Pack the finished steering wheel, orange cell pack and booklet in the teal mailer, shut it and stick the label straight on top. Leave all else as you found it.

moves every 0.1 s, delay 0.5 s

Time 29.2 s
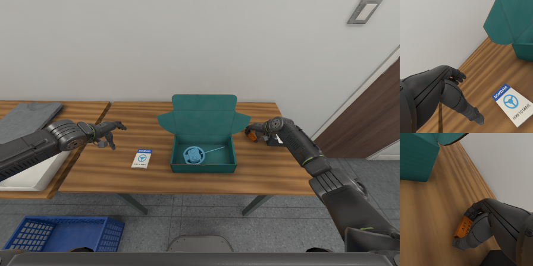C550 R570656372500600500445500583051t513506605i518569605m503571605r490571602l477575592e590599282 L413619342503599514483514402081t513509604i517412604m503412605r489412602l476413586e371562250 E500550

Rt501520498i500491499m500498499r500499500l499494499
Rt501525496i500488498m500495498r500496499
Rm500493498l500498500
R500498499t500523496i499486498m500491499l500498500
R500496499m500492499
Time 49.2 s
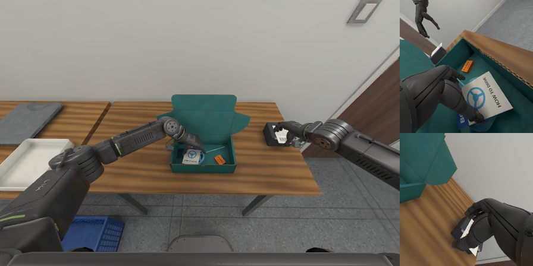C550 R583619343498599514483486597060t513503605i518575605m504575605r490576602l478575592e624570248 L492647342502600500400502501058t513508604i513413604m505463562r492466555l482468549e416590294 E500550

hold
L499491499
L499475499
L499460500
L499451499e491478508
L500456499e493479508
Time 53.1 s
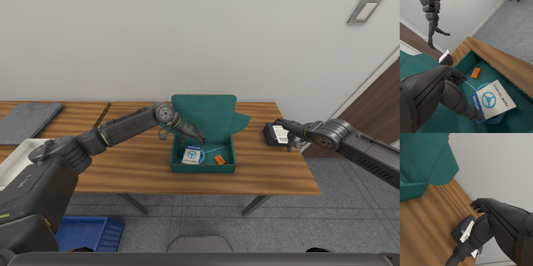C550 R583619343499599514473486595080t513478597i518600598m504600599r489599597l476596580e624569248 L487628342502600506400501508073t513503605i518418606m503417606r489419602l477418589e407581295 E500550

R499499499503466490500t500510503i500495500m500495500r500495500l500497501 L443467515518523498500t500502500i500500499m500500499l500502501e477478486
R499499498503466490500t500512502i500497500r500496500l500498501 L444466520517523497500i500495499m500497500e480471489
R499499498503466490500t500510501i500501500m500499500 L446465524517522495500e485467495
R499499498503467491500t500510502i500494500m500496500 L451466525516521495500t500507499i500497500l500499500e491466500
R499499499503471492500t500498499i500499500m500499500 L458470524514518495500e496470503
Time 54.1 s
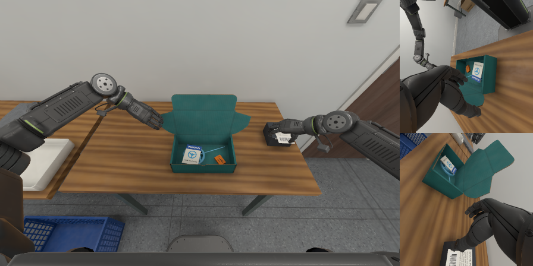C550 R583619343508597525408498538063t513501606i517576605m504577605r490578602l477579590e622572255 L445604354521587545421488560064t513499605i518422605m503422605r489422602l477422590e388563284 E500550

hold
hold
Rm500501500 B498498496
B490493484
B482487471
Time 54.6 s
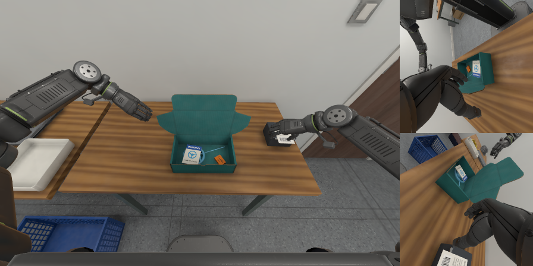C550 R583619343508596527403501523059t513504605i517575606m504576605r490578602l477579590e622574256 L439599358528583549427485567064t513499604i518422605m503422605r489422602l477421590e388559285 E500550

B480485468
B487489478
hold
L494504505
R492500505
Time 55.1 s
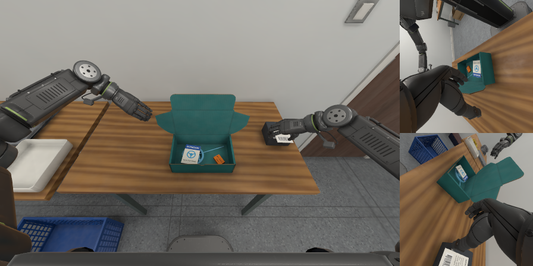C550 R584619342508596527403502523063t513501605i517578605m504577605r490578602l477579590e625573252 L439600357528583548427486567064t513499604i518422605m503422605r489422602l477421590e391559283 E500550

hold
hold
hold
hold
hold
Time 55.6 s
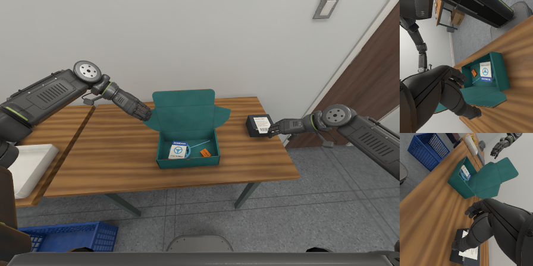C550 R582619343508596527403501523063t513501605i517578605m504577605r490578602l477579590e621574257 L438599359528583549427485567064t513499604i518422605m503422605r489422602l477421590e387560285 E500550

hold
hold
hold
hold
hold
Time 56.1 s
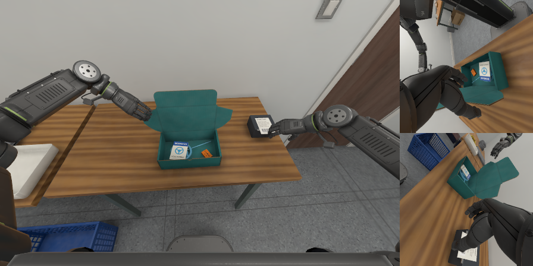C550 R583619343508596527403501523063t513501605i517578605m504577605r490578602l477579590e621574257 L439599358528583549427485567064t513499604i518422605m503422605r489422602l477421590e387559285 E500550

R498499500500499500500
R490496503502494500500
R480491507504487500500
R468486512507479499500
R458483517508473499500
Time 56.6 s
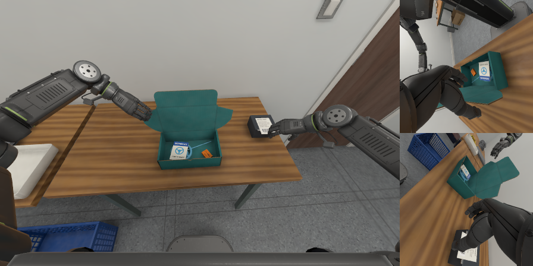C550 R583619343508596527403501523063t513501605i517578605m504577605r490578602l477579590e621574257 L439599358528583549427485567064t513499604i518422605m503422605r489422602l477421590e388559285 E500550

R451480520509469499500e476512542
R448479521510467499500e476501545
R448478521511467499500e476490547
R448478521511467499500e475483547
R448478521511467499500e472478548
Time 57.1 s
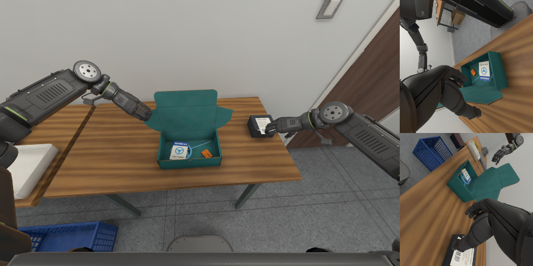C550 R577617345504595532400501509063t513501605i517578605m504577605r490578602l477579590e618577262 L439599358528583549427485567064t513499604i518422605m503422605r489422602l477421590e388559285 E500550

R448479522510466499500e468473549
R448479522510466499500e464471548
R450479522510467499500e461469545
R455480519510471499500e461472540
R463483516508476499500e464475532
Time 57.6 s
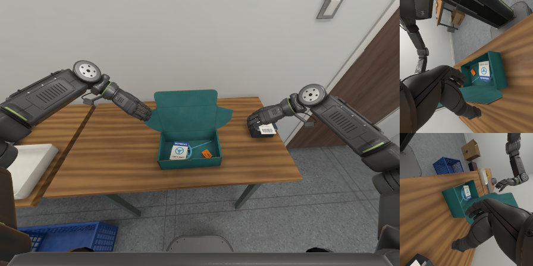C550 R556609354489590543406504466063t513501605i517578605m504577605r490578602l477579590e609575280 L439599358528583549427485567064t513499604i518422605m503422605r489422602l477421590e388559284 E500550

R476488510506484499500e475483520
hold
hold
hold
hold
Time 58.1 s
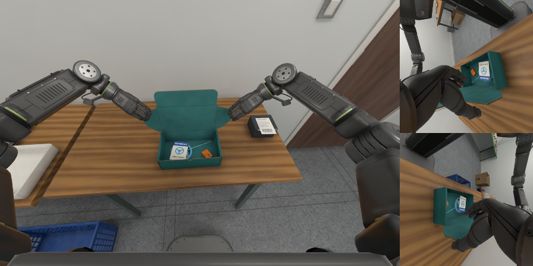C550 R537601363470584545429512430063t513501605i517578605m504578605r490578602l477579590e595564296 L439599358528583549427485567064t513499604i518422605m503422605r489422602l477421590e388559284 E500550

hold
R497507502t500502500i500496500m500497500r500497500l500498501 L503508504t500497500i500503500m500503500r500502500l500502501e506500507
R495515506t500504500i500494500m500495500r500495500l500496501e489503506 L506516509t500495500i500505500m500505500r500504500l500504501e510500511
R492523510i500494500m500495500r500495500l500496501 L508523514t500495500i500505500m500505500r500504500l500504501e515504516
R491526513t500504500i500494500m500495500r500495500l500496501 L509526516t500495500i500505500m500505500r500504500l500505501e517507516
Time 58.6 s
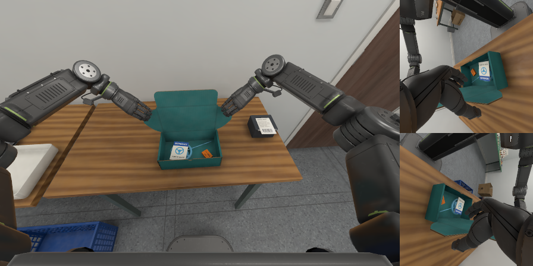C550 R532599365466583545437515424063t513501605i517578605m504578605r490578602l477579590e592561299 L439599358528583549427485567064t513499604i518422605m503422605r489422602l477421590e388559284 E500550

R490525512t500504500i500494500m500495500r500495500l500494500 L509525514t500495500i500505500m500505500r500505500l500506500
R492521509500501500500t500504500i500495500m500495500r500495500 L508521511501499500500t500495500i500505500m500505500
R495514502500506501500t500504500i500495500m500495500r500495500l500496500 L506513503500494499500t500495500i500505500m500505500r500505500l500504500
R497506495499511502500t500504500i500495500m500495500r500495500l500495500 L504506495500489499500t500496500i500505500m500505500r500505500l500505500
R499501489499515502500t500504500i500495500m500495500r500495500l500494500 L503501489499485498500t500496500i500505500m500505500r500505500l500505500
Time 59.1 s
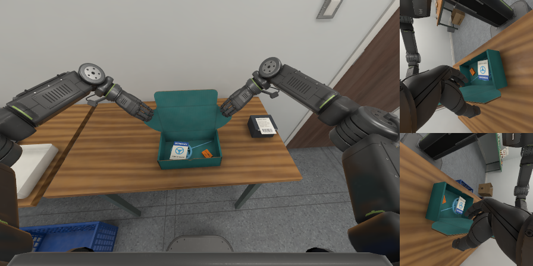C550 R530604367466583545437515424055t513505605i517572605m504573605r490573602l477575591e588562301 L440604361528583549427485567055t513495604i518427605m503427605r489426602l477425591e391560288 E500550

R499499486498517503500t500504500i500495500m500495500r500495500 L504499486499483498500t500496500i500505500m500505500r500505500l500505500
R498499485498518503500t500504500i500496500m500495500r500495500l500495500 L505498486498482497500t499500500i500505500m500505500r500505500l500505500
R496498486498518503500t500499500i500496500m500495500r500495500l500499500 L506498487498482497500t500501500i500505500m500505500r500505500l500505500
R495499487498518503500i500496500m500495500r500495500 L507498488498482496500i500505500m500505500r500506500l500499500
R494498487498517503500i500496500m500495500r500495500 L509498488498483497500i500505500m500505500r500506500
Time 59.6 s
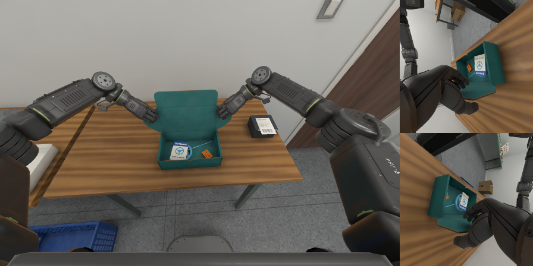C550 R528611369468583546432514428041t513510605i517563605m504565605r490566602l477566592e588566300 L443611364525583550423486562040t513488604i518435605m504435605r490433602l477434592e392563287 E500550

R493498487498517503500i500495500m500495500r500501500 L510498488498483497500i500505500m500505500r500506500l499498500
R492498487498518503500i500495500m500495500r500501500e511495493 L511498489499482497500i500505500m500505500r500500499
R490498488498518503500i500495500m500495500e509492495 L512498490499482496500t501498500i500505500m500505500
R489499489497518504500i500495500m500495500 L512498490498482496500i500505500m500505500r500498500
R487498490497518504500i500495500m500495500 L514499491498482496500i500505500m500506500
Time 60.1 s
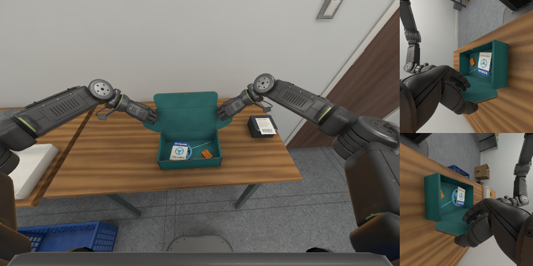C550 R527610365477583551416510446034t512510605i517557605m504557605r490559602l477563592e596566295 L444610359516583553410490542034t512489604i517443605m504443605r490441603l478438592e386562281 E500550

R487499491497518504500i500495500m500495500 L514499493498482497500i500505500m500506500
R486498492498518503500i500495500m500495500 L515499494498482497500i500505500m500506500
R486498493498517503500i500495500m500495500 L516498496498482497500i500506500m500505500
R485498494498517503500t501507499i500498499m500500499r500499500l499500500 L517498497498482496500t501492500i500502499m500501499r500501500
R484498496498518503500t501514499i500496498m500500499l499499500 L517498498498482496500t501485498i500504497m500501498r500502499l500501500
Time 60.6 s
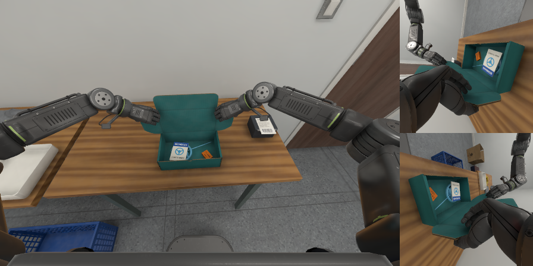C550 R524610361486584552406505467029t512508605i517549605m504549605r490559602l478563591e600564293 L448610356506584554402495520028t512491604i517450605m504450606r490441602l478436592e383561278 E500550

R484499498498518503500t502520497i500494496m500499498r500498499 L516499500498482496500t502479497i499507496m500502498r500503499
R485499499498517503500t502519497m500497498r500497499l500499500 L516499501499483497500t501481497m500502498
R489500496500512503500t501518497i499493498m500495499l500499500 L512500498501488498500t501483496i500505498m500505499
R493503492504507502500t501513497m500495499r500499500l500499500 L508503493504493499500t501487497i500505499m500505499r500501500
R498508484509503501500t501510498i500495500m500495500 L504507485509497500500t501489497i500505499m500505500
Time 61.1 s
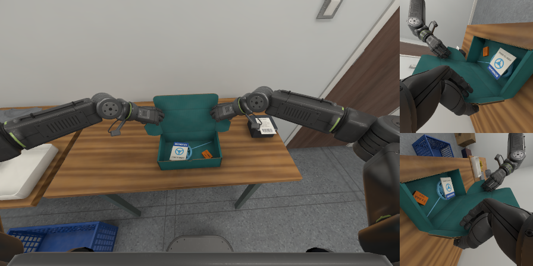C550 R519610359495586552400500490021t512510604i517543605m504544605r490559602l477563592e600561293 L453610354497586552400499495020t512489604i517457606m504457605r490442602l477437592e383559278 E500550

R501513476515501501500t501511497i500494498m500495500l500499500 L503513476515499501500t501488497i499506498m500504500
R502520470520500501500t501512497i499493497m500496500r500499500 L503521470520500502500t502487497i499507497m501504500r500501500l499501500
R502527467524500502500t502515496i498493496m500496499 L503527467524500502500t502486496
R502532468526500502500l500499500 L503533467526500502500t503485495i500507496
R502536470526500502500t504516495i498495497m500498499l499499500 L503537470526500502500m500503498r500501500l499501500
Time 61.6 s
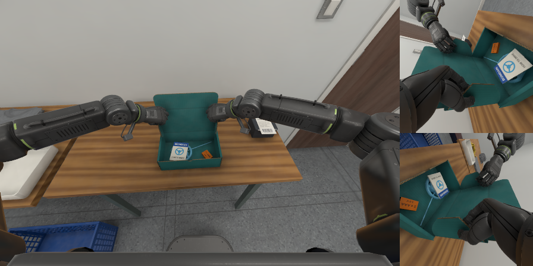C550 R514610357501585552400497508000t513525603i517536603m504539603r490556601l477561591e599562294 L458610354491585551402503478000t513475603i517463603m504462603r490445602l477437592e383561278 E500550

R501539475526500502500i498494497 L502539474526500502500l498501500
R502540479525501502500r500499500l497500500e498559454 L502540479525500501500t505485496e505547467
R502539484523501502500 L501539484523500501500
R502535488520501501500 L501535488519500501500
R501526492513501500500t507515496i499492496m501497499l495500501 L500526492513500501500t507484495i500507497m499504498r500501500l496500501
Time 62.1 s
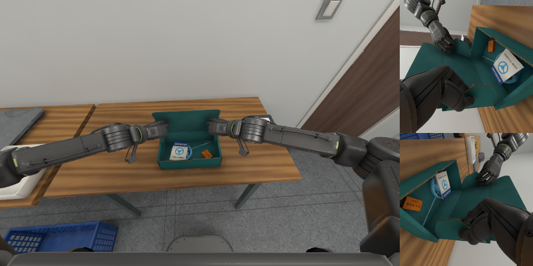C550 R515618348500568573401493507000t511524603i518535603m503536604r490555601l478560591e605579283 L458618344489568573402507479000t511475603i516464603m505464605r490446601l479439591e379573268 E500550

hold
hold
hold
Rt507516495m501497498l496498500
Lt508484495m501503498r500501500l497502500
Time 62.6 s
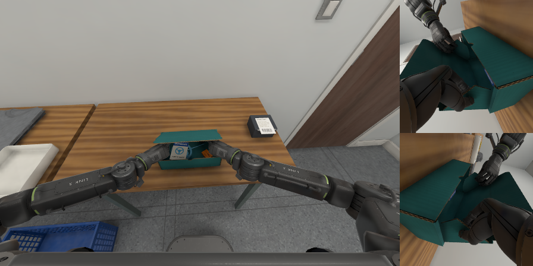C550 R515630341498542591401488503000t510525603i517536603m503536604r490554601l479559591e603599267 L459630338489542590402512483000t510475604i516464603m505464604r490446601l479440591e382589257 E500550

Lt506488497i499505498m501502499l498501500
L499502500t502496499i500502499m500501499r499500500l499500500
L498502499t499500500i501499500m500499500r500499500l500499500
L497502499t499501500i501498501r500498500l500498500
L496501498t500501499i500497501m500497500r500497500l500497500
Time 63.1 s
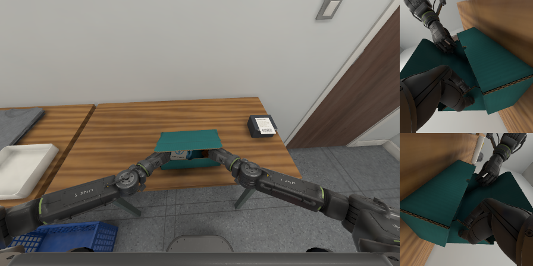C550 R515633340498538593401488503000t512525604i516536603m504536604r490554601l477559592e603601265 L459633337489538592402512484000t511476604i517465603m503464604r490447601l478439592e382591255 E500550

L496500498500499501500t501501499i500496501m499497500r500496500l500496500
L497500498t501504500i500491502m499492501r500494500l500494500
L497499498t502509500i500479502m499481501r500489500l500491500
L497499497t503515500i501473502m499478501r500487501l500490499
L497498495t502516500i501473500m500481500r500486501l500488497
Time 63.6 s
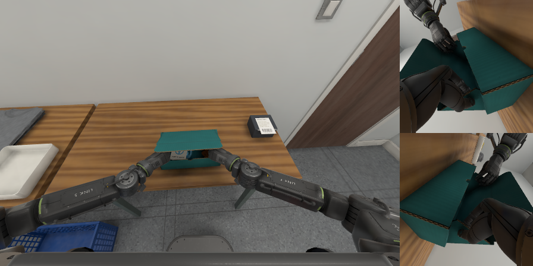C550 R515633340498538593401488503000t512525604i516536603m504536604r490554601l477558592e603601265 L459633336489538592402512483002t510479604i517465603m503464604r490446601l478438592e382591255 E500550

L497496490t501516500i501476500m500480500r500484500l500488496
L498492480t500516500i500480500m500480500r500482500l499489495
L496488470t500512499i500485500m501478500r500485500l499492496
L483487467496500499500i500486499m502482500
L467487471491500498500
